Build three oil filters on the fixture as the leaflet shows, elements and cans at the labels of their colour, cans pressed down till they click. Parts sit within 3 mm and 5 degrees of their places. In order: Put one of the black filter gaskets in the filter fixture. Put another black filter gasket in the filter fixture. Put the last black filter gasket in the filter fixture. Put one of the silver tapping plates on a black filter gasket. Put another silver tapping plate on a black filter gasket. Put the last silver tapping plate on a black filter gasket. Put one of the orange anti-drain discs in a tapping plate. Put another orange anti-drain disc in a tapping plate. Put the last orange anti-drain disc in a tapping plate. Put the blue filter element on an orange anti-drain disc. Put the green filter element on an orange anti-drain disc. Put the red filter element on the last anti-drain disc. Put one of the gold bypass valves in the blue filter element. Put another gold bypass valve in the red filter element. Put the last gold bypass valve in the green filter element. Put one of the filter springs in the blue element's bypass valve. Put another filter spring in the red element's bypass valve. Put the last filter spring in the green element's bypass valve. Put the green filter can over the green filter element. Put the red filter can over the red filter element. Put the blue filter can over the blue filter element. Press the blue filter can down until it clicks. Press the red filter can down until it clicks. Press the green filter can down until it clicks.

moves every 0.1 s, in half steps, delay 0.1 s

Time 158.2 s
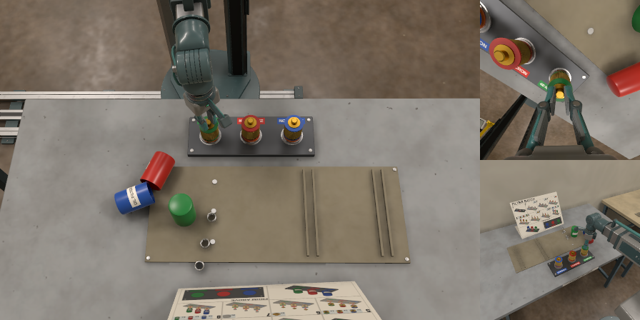C565 R477767401504600499423503436015e472710426

R494504499
R496504501
R496504501
R496506501
R495504503
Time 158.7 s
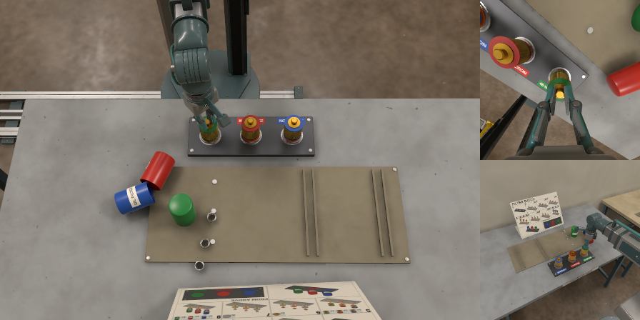C565 R477767401505600498423503436015e472710427

hold
R497504503
R499504504
R501504506
hold
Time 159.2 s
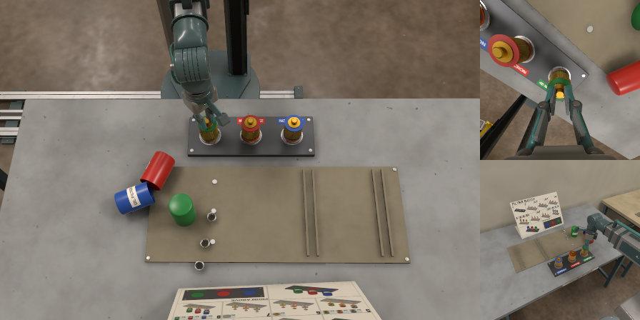C565 R476767402505600498423502436015e471710428

R503504505
R505504503
R505504505
R505504503
R505504503
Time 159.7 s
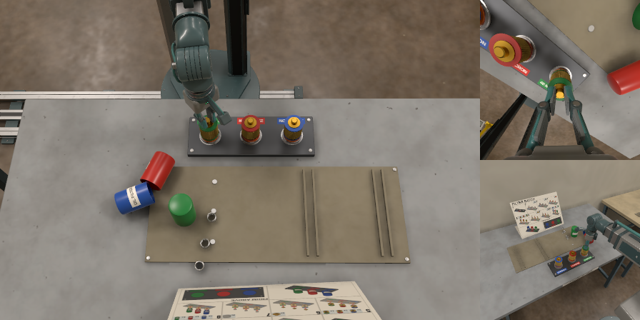C565 R477767402504600498423502436015e472710428

R506504499
hold
hold
R504504499
R505504497
hold
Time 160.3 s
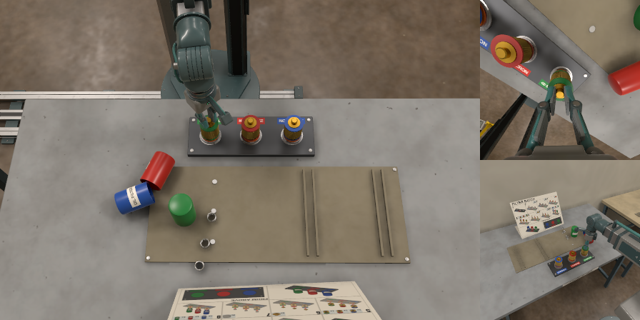C565 R477767402504600498423502436015e473710428

R505504495
hold
R503504495
R501504494
R502504492
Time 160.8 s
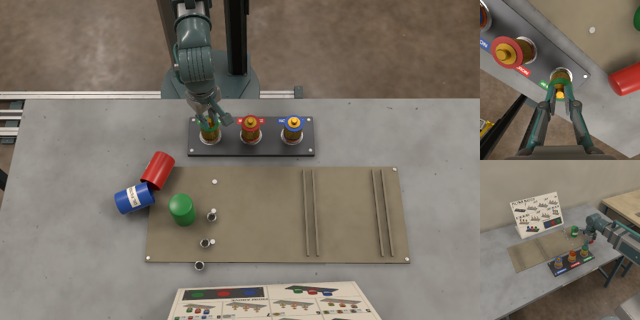C565 R478767402504600498423502436015e473710427

R499504494
R499504496
R497504495
R497504497
R494504499
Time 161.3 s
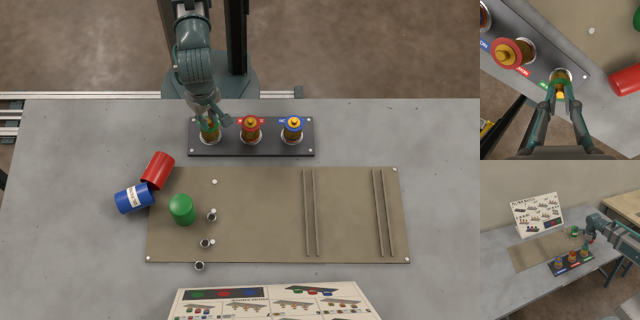C565 R478767401504600499423502436015e473710427

R496504499
R498504500
R500504500500502500500
R500504502500506500500
R500504502500504500500
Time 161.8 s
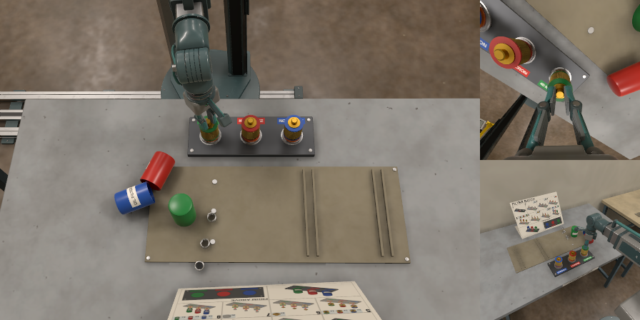C565 R477767401504600498423502436015e472710427

R500504502500498500500
R500504502500492500500
R500504502500494500500
R502504502500500500500
R502504500500508500500
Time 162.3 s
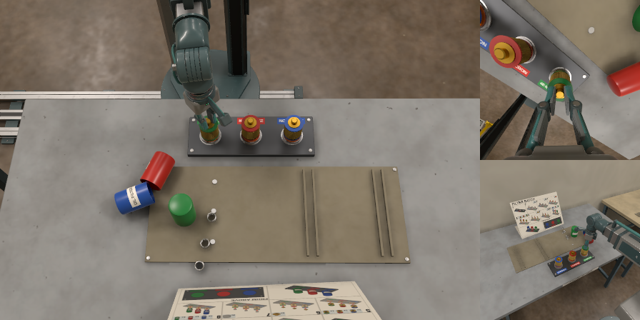C565 R477767402504600498424502435015e472710428

R500504500
R500504500500500500500
R500504500500494500500
hold
R498504498500498500500
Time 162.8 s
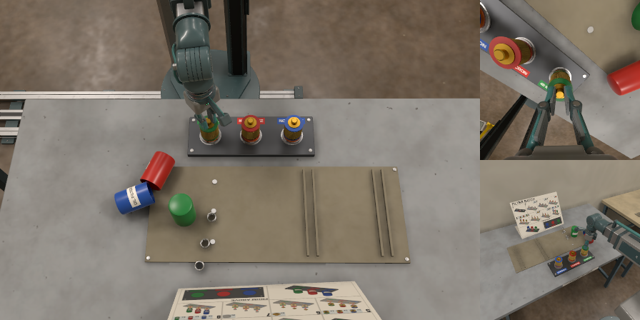C565 R477767402504600497423502437015e472710428

R498504498500504500500
R498504498500506500500
R498504500500502500500
R498504500500496500500
R498504500500494500500
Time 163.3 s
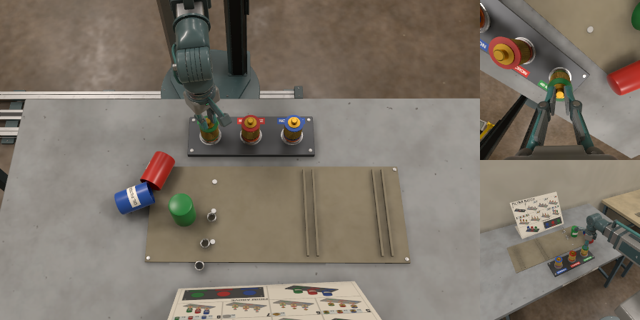C565 R477767401504600498422502437015e472710428

R498504500500498500500
R500504500500504500500
R500504502500508500500
R500504502500504500500
R500504502500496500500
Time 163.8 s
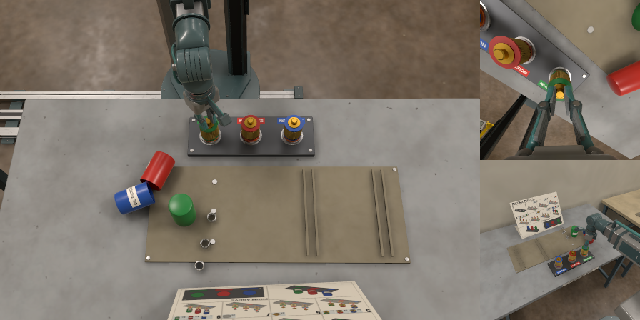C565 R477767402504600498422502437015e472710428

R502504502500492500500
R503504503500496500500
R504504501500502500500
R502504498502508498500
R503504497502506498500
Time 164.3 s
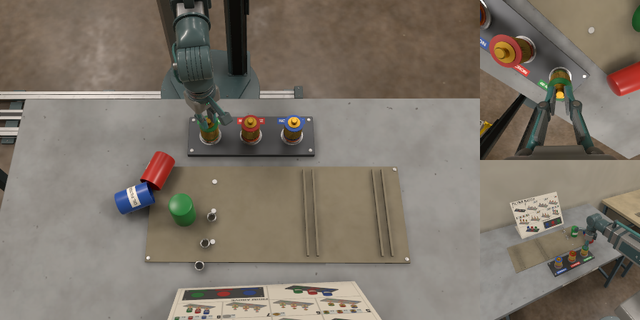C565 R477767402504600497423501436015e473710428

R500504498500498498500
R500504498500494500500
R499504496
R499504496500500500500
R497504497500506500500
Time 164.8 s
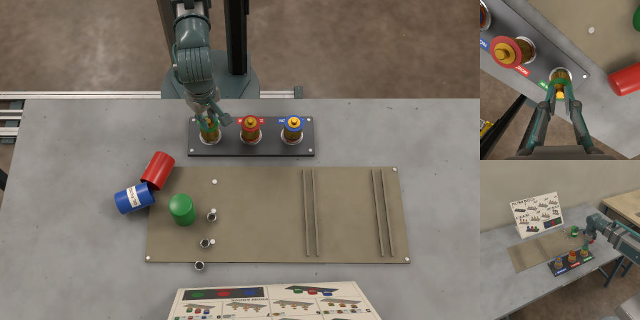C565 R477767402504600498423502436015e473710427

hold
R496504499498500500500
R496504499498494500500
R496504501
R497504503500498500500
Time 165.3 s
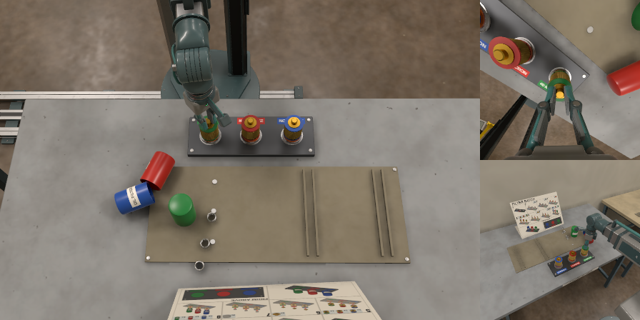C565 R477767401504600498423502436015e472710427

R499504504500506500500
R502504502
R502504502502504500500
R503504503502496500500
R503504505502492500500
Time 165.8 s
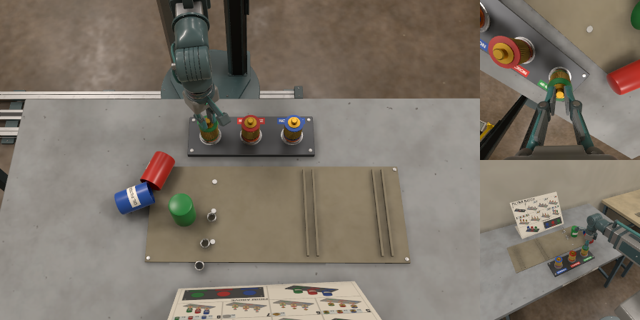C565 R477767402504600497422502437015e472710428

R505504503500496500500
R504504501500504500500
R504504499500508498500
R503504497500504498500
R503504497500498498500
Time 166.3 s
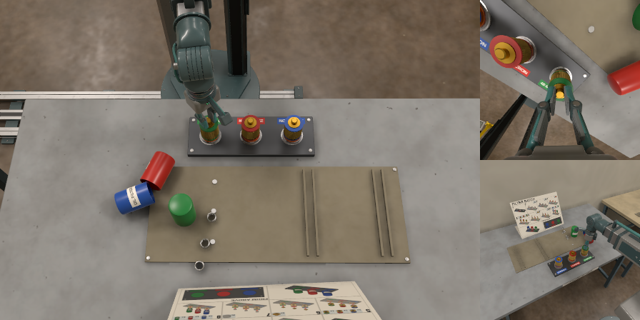C565 R477767402504600498422501437015e473710428

R503504497500494500500
hold
R501504494500500500500
R499504494500506498500
hold
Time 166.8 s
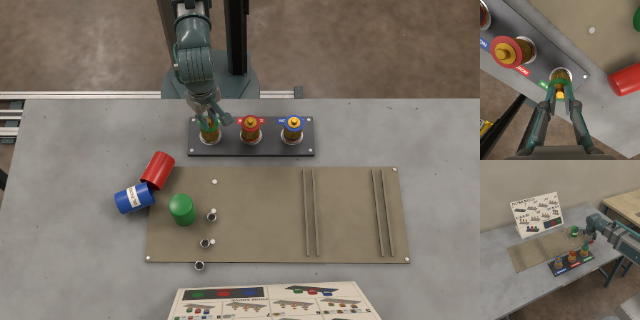C565 R478767402504600498423501436015e473710427

R497504495498500498500
R497504495498494500500
hold
R497504497500498500500
R497504497500506500500
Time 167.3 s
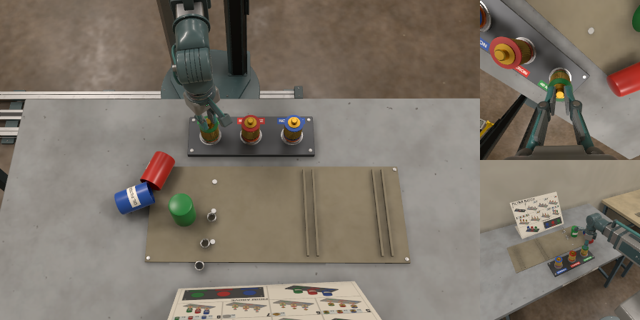C565 R477767401504600498424502436015e472710427

hold
R496504499498502500500
R496504501498496502500
R496504501498494502500
R498504502500498502500
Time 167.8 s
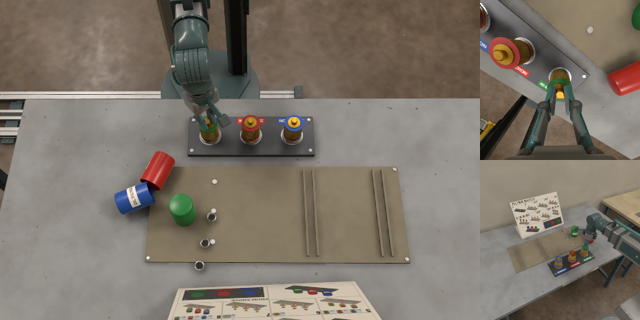C565 R477767401505600498423503437015e472710427

R498504502500504500500
R499504504500506500500
R499504504500504500500
R501504504500496500500
R503504505502492500500
